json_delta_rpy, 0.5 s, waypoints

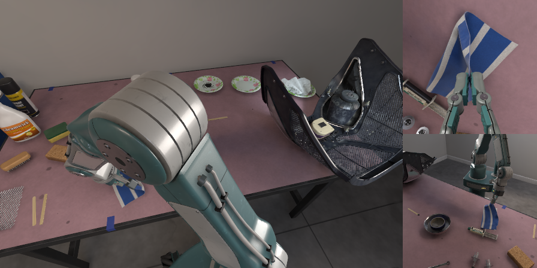R 411 228 885, 17 -17 -97, -68 70 -24, 2. Camera 12 122 1480, 60 -29 -75, -43 -90 0

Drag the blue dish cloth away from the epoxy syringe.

{"arm": {"position": {"x": -12.3, "y": 11.9, "z": -17.2}, "rotation": {"roll": -4.0, "pitch": -4.0, "yaw": -0.4}, "grip": 0.07}}
